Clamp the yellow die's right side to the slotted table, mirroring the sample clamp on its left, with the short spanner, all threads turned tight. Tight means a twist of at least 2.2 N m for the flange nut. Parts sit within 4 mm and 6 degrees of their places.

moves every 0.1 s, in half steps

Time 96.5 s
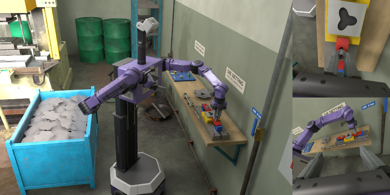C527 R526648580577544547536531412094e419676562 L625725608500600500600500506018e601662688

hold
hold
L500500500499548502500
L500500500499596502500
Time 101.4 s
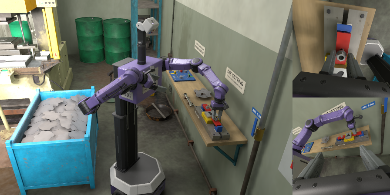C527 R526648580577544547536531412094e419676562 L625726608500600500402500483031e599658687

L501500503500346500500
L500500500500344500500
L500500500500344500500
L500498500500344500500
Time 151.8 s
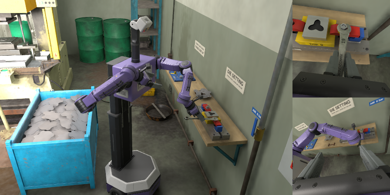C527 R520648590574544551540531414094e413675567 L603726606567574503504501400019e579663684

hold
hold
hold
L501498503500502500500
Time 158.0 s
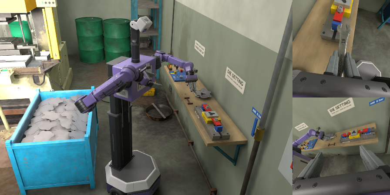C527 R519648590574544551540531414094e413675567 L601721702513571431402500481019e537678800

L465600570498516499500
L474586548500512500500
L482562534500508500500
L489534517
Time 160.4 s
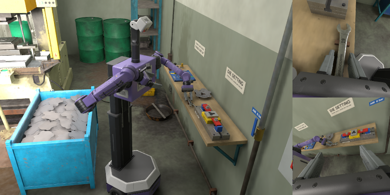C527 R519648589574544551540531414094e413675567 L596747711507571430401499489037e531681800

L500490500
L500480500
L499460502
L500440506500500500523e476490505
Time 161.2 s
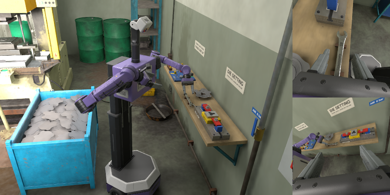C527 R519648589574544551540531414094e413676567 L596731716508571430401500489060e523679801

L494442541
L497460529500500500500
hold
L500490506
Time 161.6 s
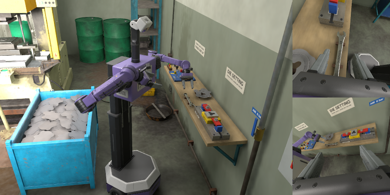C527 R519648589574544551540531414094e413675567 L595723722508571430401500489060e518678801

hold
hold
hold
hold
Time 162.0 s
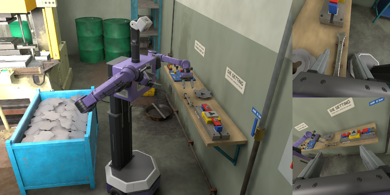C527 R519648589574544551540531414094e413675567 L595723722508571430401500489060e517678801

hold
hold
hold
hold
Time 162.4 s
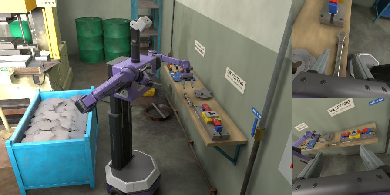C527 R519648589574544551540531414094e413675567 L595723722508571430401500489060e517678801

done
